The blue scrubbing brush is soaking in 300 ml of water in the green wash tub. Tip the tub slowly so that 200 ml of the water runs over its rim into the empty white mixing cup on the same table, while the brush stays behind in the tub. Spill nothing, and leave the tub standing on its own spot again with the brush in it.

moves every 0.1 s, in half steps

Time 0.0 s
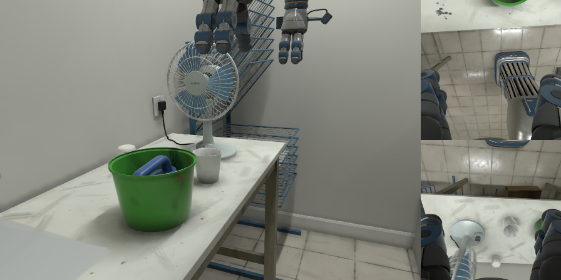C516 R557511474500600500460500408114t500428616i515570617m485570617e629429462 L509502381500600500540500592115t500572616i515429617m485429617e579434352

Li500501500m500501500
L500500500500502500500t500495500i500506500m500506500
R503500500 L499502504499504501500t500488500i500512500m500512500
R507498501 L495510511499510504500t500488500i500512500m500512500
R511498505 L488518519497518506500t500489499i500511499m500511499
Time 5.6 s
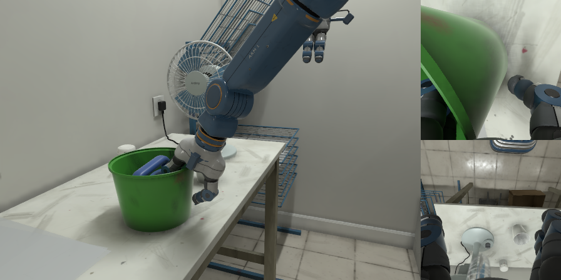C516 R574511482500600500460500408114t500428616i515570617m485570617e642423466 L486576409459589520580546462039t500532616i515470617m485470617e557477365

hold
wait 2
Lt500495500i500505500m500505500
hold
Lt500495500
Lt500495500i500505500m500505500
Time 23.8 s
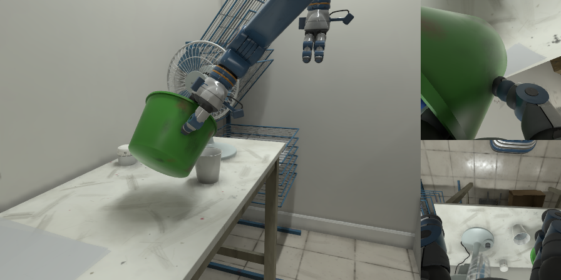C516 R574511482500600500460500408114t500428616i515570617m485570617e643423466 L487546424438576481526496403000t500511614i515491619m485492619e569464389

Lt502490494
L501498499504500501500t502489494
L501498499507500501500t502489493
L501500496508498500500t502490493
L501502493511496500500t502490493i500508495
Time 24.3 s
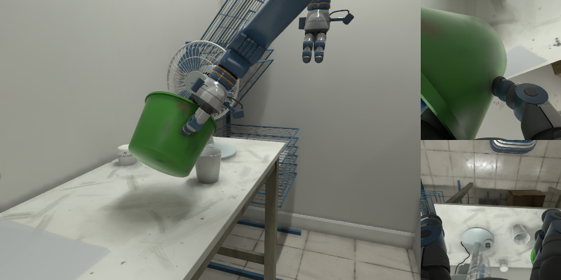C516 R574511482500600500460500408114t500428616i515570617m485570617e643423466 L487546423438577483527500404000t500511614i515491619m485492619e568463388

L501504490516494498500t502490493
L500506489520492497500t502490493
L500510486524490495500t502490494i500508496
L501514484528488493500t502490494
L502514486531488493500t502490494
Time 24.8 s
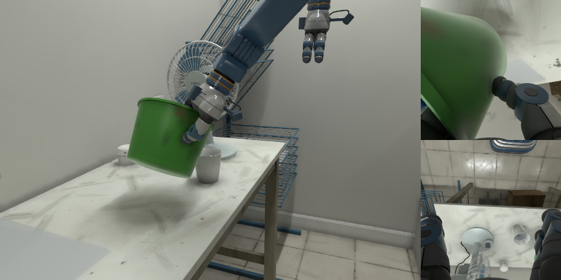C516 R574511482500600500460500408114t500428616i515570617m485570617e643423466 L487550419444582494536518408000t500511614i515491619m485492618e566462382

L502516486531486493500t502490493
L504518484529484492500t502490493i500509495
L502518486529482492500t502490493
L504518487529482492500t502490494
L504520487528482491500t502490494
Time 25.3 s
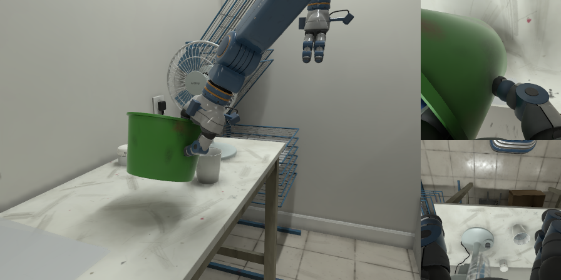C516 R574511482500600500460500408114t500428616i515570617m485570617e643423466 L487556416451587508552537423000t500511614i515491619m484492618e563462373

L502520486528482491500t502490494
L504522487527480489500t502490493m495520484
L502522486525478491500t502490493
L501522487522478491500t502490493
L501522487521480492500t502490494i501509495
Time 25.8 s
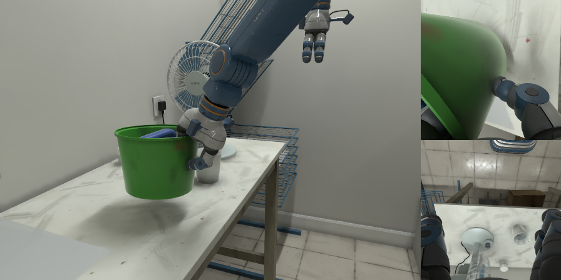C516 R574511482500600500460500408114t500428616i515570617m485570617e643423466 L488563412457588518570545444000t500511614i515491619m484493618e560466366

L498522487518480492500t502490494m496519485
L497522489514480494500t502489494
L497522489510484495500t502489493i501510494
L498522490507488498500t502489493
L498518493504490501500t502490494
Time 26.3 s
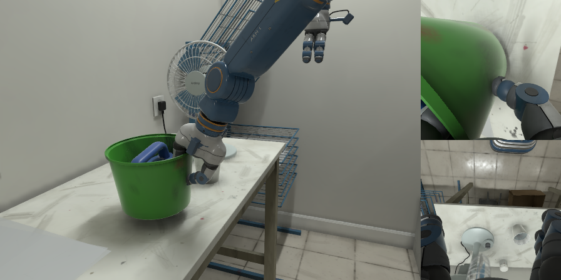C516 R574511482500600500460500408114t500428616i515570617m485570617e643423466 L487570409459589521580546460000t500511614i515490620m484493618e558471363

L498514496t502490494i501511494
L500506500t502490494m496518486
L500502497t502490493
Lt502490493i501512493
Lt502490493
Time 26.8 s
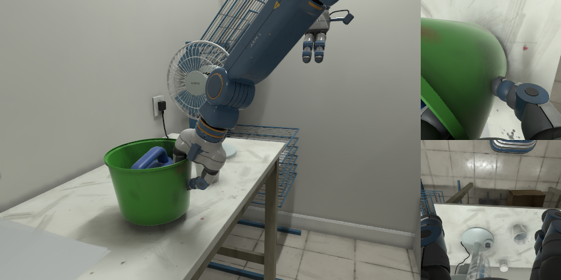C516 R574511482500600500460500408114t500428616i515570617m485570617e643423466 L487572409458589520580546461000t500511614i514490620m484494618e557473364

Lt502490494
Lt502489493
Lt502489494
L500498503499498501500t502489493i502512493
L502502507497498503500t502489493
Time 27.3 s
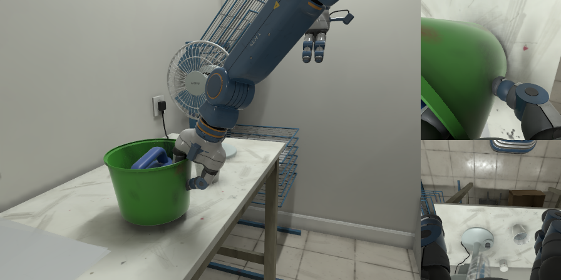C516 R574511482500600500460500408114t500428616i515570617m485570617e643423466 L486572409458589519580546462000t500511614i514490620m484494618e557473365

L505510510496500504500t502489493
L505516510496500504500t502490494m497517487
L503518506494500503500t502490494
L500516503t502490494
L500510500t502489494
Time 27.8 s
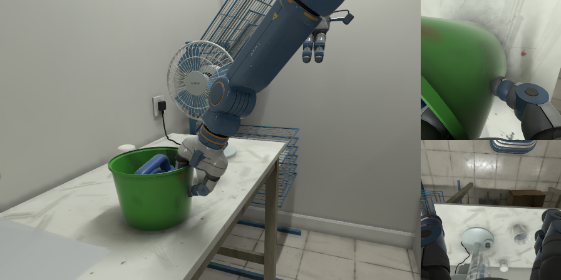C516 R574511482500600500460500408114t500428616i515570617m485570617e643423466 L487577411457589516580545460000t500511614i515490620m484493618e558476371

L500504500500500503500t502489494
Lt502489494
Lt502490494
Lt502490493
Lt502490493i502513492
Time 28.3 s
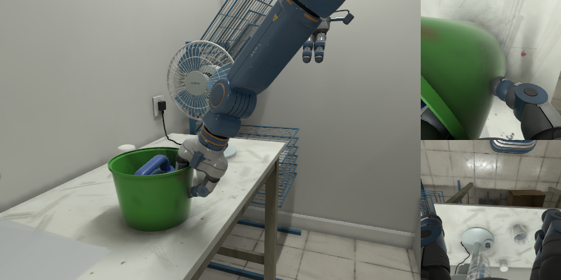C516 R574511482500600500460500408114t500428616i515570617m485570617e643423466 L487577411457589515579546460000t500511615i515490620m484493618e558476371

L500500500500500500500t501492495i501511494m498514490
Lt500497499i500504498m499506497
Lt500501500i500499499m500499499
Lt500501500i500496499m500497498
Lt500502500i500497498m500495499
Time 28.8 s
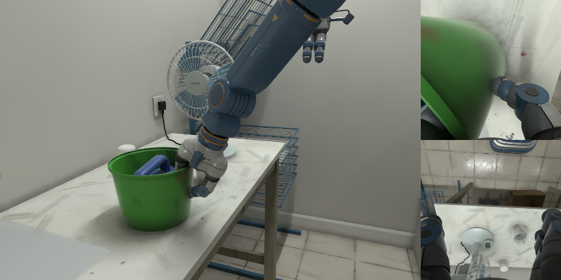C516 R574511482500600500460500408114t500428616i515570617m485570617e643423466 L487577411457589515580545460001t500512615i514487619m484491618e558476371

Lt500503500i500495499m500497498
Lt500506501i500493500m500494499
Lt500513501i501487500m500487501
Lt500516501i501486500m500486501
Lt500514500i501488499m500486500
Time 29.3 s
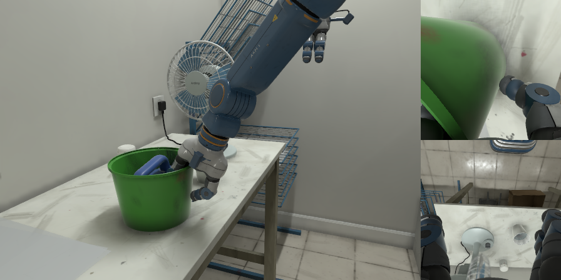C516 R574511482500600500460500408114t500428616i515570617m485570617e643423466 L487577411457589515579545459024t500524616i515476618m484479617e558476371

Lt500509500m500489500
Li500496499
hold
hold
hold
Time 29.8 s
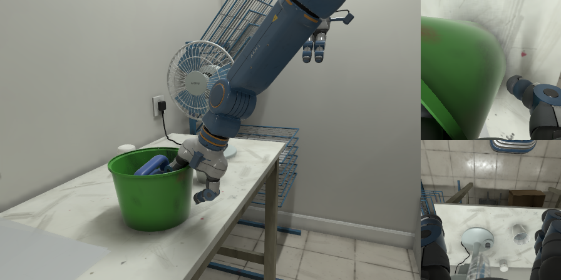C516 R574511482500600500460500408114t500428616i515570617m485570617e643423466 L487577411457589515579545459037t500531616i515471617m484471617e558476371

L501492499
L504480498
L508456497
L513432493
L520418491
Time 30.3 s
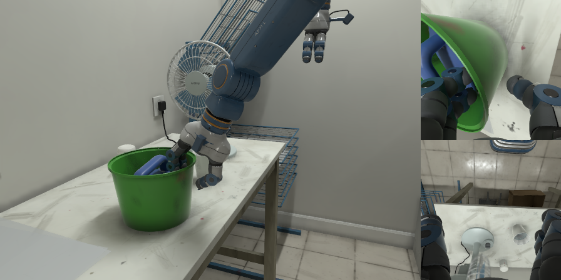C516 R574511482500600500460500408114t500428616i515570617m485570617e642423466 L489566410457589515579546460037t500531616i515471617m484471617e560468370

L525414488
L534416485e529424469
L542422479
L550434476
L554450474
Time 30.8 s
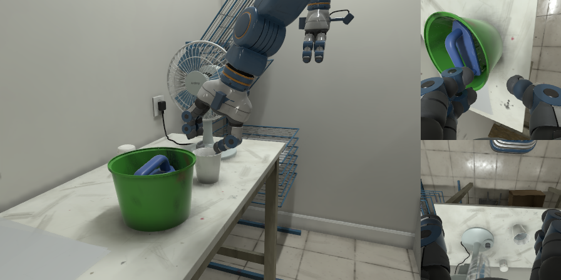C516 R574511482500600500460500408114t500428616i515570617m485570617e642423466 L500546405457589516579546460037t500531616i515471617m484471617e569447363

L543468480
L525486488
L511496494
L504500498
hold
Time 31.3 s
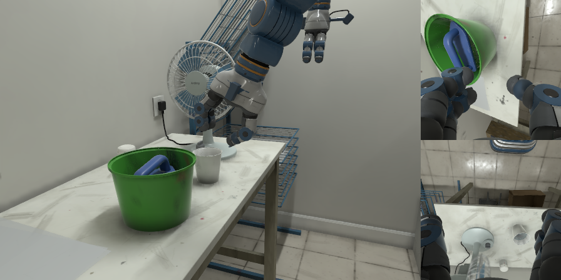C516 R574511482500600500460500408114t500428616i515570617m485570617e642423466 L505543402457589515579546459037t500531616i515471617m484471617e573440361

hold
hold
hold
hold
hold
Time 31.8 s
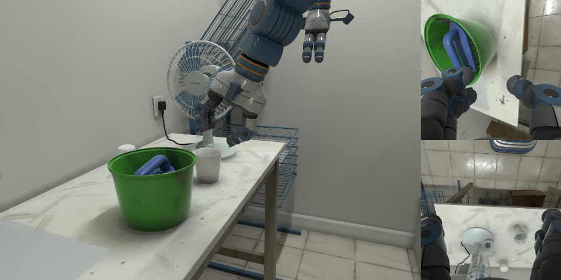C516 R574511482500600500460500408114t500428616i515570617m485570617e643423466 L505543403457589515579546459037t500531616i515471617m484471617e573441361

hold
hold
hold
hold
hold
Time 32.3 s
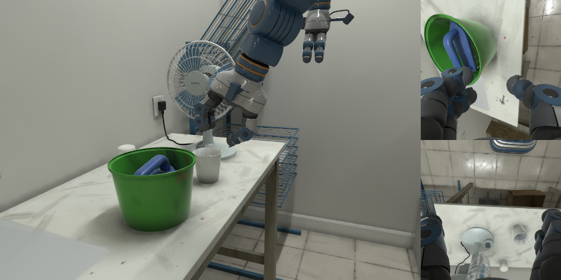C516 R574511482500600500460500408114t500428616i515570617m485570617e642423466 L505543403457589515579546459037t500531616i515471617m484471617e573441361

hold
hold
hold
hold
hold
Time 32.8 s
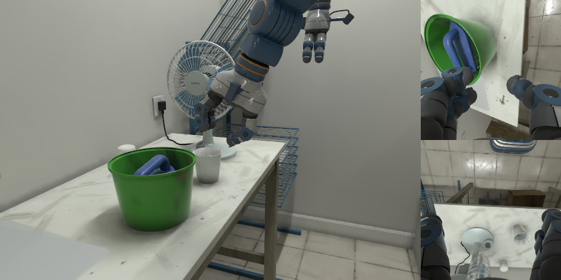C516 R574511482500600500460500408114t500428616i515570617m485570617e642423466 L505543403457589515579546459037t500531616i515471617m484471617e573441361

done
